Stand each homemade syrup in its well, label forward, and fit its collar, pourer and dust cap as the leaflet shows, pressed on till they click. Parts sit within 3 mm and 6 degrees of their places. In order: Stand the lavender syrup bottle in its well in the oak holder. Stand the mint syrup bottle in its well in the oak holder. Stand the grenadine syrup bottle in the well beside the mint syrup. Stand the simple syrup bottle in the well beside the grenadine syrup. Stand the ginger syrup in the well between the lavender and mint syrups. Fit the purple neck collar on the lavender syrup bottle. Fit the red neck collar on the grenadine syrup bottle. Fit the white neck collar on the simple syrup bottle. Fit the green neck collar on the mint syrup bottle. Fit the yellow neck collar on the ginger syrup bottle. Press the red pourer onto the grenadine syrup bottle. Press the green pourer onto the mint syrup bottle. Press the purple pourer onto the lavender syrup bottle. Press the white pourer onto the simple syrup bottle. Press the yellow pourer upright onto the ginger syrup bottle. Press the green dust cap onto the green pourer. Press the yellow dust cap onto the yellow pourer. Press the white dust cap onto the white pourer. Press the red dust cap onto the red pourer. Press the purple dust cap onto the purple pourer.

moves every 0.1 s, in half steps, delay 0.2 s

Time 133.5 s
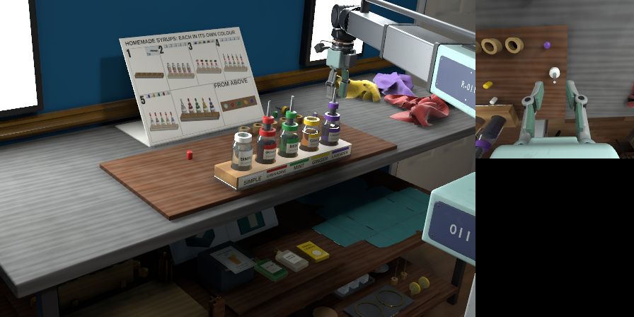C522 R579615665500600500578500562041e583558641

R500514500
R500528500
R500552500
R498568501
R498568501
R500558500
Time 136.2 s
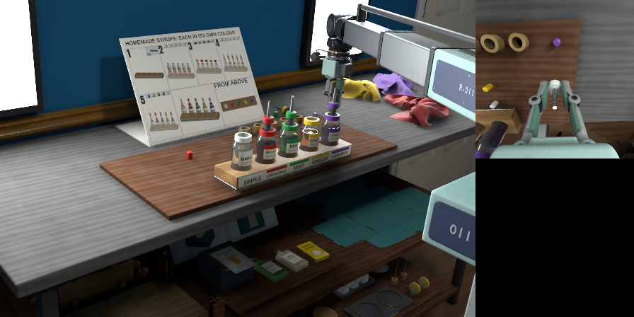C522 R575620660500600500578500562024e580563636

R499500498
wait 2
R492496491
R483488475
R466474448
R449462423
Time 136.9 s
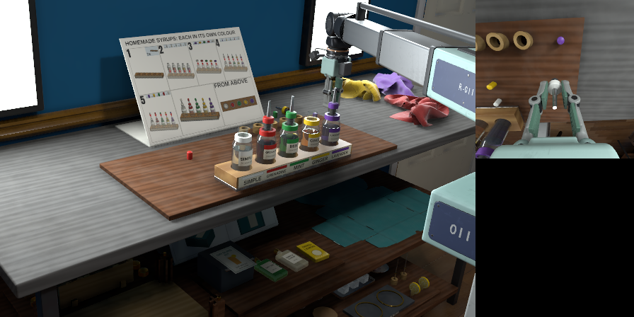C522 R574619659500600500578500562024e579562634

R434452402
R424446387
R420444380
R417444379
R419442378
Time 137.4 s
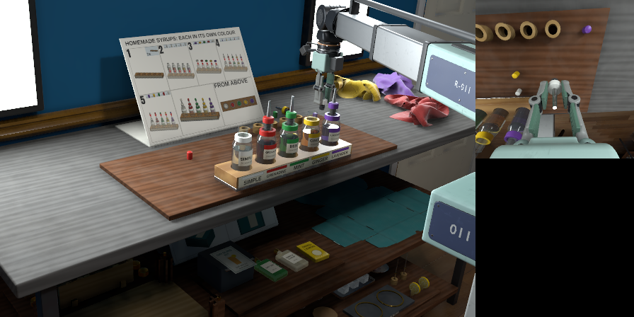C522 R564612644500600500578500562024e570555619

R419444378
R419444378
R416444378
R416448378
R415450376
